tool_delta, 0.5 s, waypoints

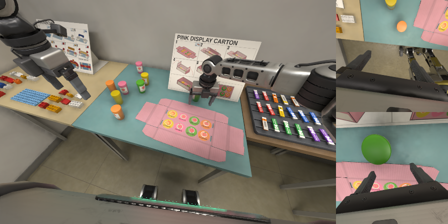R 168 435 402, 0 100 1, 100 0 -9, 95. L -302 233 269, -1 100 0, 92 0 -39, 110. Base. Head 6 52. Camera 479, 0 79 61, 100 0 0

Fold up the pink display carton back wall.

R450529500500499453486 L570578548499501556500 B500500500
